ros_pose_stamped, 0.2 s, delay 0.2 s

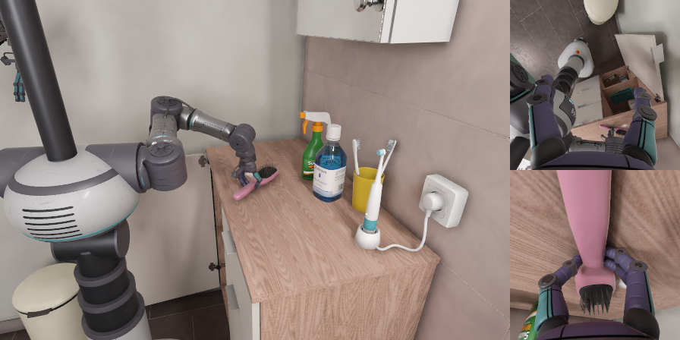R 230 -388 833, 20 -14 -97, 59 81 0, 22, tips 0 -19 96, 8 15 97, -8 16 97. L 262 171 1123, 0 0 -100, 94 -34 0, 83, tips 0 50 96, 8 -49 97, -8 -49 97. Camera -618 -322 1290, 90 -8 -43, -10 -100 -1
right_pose: {position: {x: 0.2304, y: -0.3877, z: 0.8335}, orientation: {x: 0.306, y: 0.944, z: -0.036, w: 0.116}}
right_gripper: {position: 0.0225}
right_thumb: {thumb_x: 0.0000, thumb_y: -0.0187, thumb_z: 0.0960}
right_index: {index_x: 0.0076, index_y: 0.0145, index_z: 0.0972}
right_middle: {middle_x: -0.0076, middle_y: 0.0156, middle_z: 0.0970}
left_pose: {position: {x: 0.2615, y: 0.1706, z: 1.1233}, orientation: {x: 0.820, y: 0.572, z: 0.000, w: 0.002}}
left_gripper: {position: 0.0832}
left_thumb: {thumb_x: 0.0000, thumb_y: 0.0500, thumb_z: 0.0960}
left_index: {index_x: 0.0076, index_y: -0.0493, index_z: 0.0967}
left_middle: {middle_x: -0.0076, middle_y: -0.0493, middle_z: 0.0967}

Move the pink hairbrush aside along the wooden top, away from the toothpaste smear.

right_pose: {position: {x: 0.2302, y: -0.3883, z: 0.8323}, orientation: {x: 0.305, y: 0.945, z: -0.038, w: 0.116}}
right_gripper: {position: 0.0022}
right_thumb: {thumb_x: 0.0000, thumb_y: 0.0157, thumb_z: 0.0707}
right_index: {index_x: 0.0076, index_y: -0.0151, index_z: 0.0797}
right_middle: {middle_x: -0.0076, middle_y: -0.0133, middle_z: 0.0802}
left_pose: {position: {x: 0.2614, y: 0.1701, z: 1.1236}, orientation: {x: 0.820, y: 0.572, z: 0.000, w: 0.002}}
